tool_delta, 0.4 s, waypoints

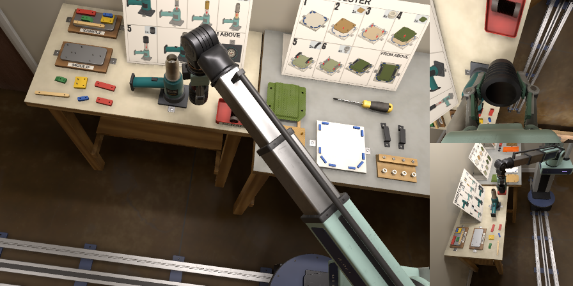R 18 913 563, 2 100 0, 11 0 -99, 57. Base. Camera 1860, 7 92 39, 100 -7 0

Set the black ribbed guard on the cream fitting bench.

R503501574500501553491 B500500500
